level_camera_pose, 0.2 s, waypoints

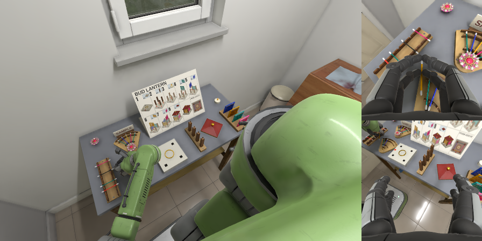R 253 600 365, -64 70 33, 46 1 89, 126, tips 18 -74 147, 18 74 147, -18 74 147, -18 -74 147. L -288 749 301, -66 74 14, 33 12 94, 0, tips 18 6 146, 18 -7 146, -18 -8 147, -18 8 147. Base. Camera 811, 0 79 61, 100 0 0
R563650341436570533546501589126t500500500i500500500m500500500r500500500 L428687325434574514533512594000t500500500i500500500m500500500r500500500 B500500500

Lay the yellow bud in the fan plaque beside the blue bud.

R563650341436569533546501589126 L434688328436574522547515587000t500498499i500503499m500505498r500495498
